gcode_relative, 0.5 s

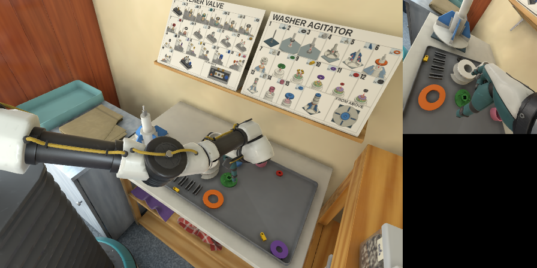R 311 -661 136, -1 5 -100, 81 58 2, 70, tips 15 -11 123, 15 104 124, 6 43 74, -10 40 66, -22 39 59. Base. Camera -237 -586 820, 73 3 -68, 7 -100 3

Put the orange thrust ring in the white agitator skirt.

G91 G1 X-48.8 Y24.9 Z-68.1 A-2.1 B-0.2 C-4.6 S70.0
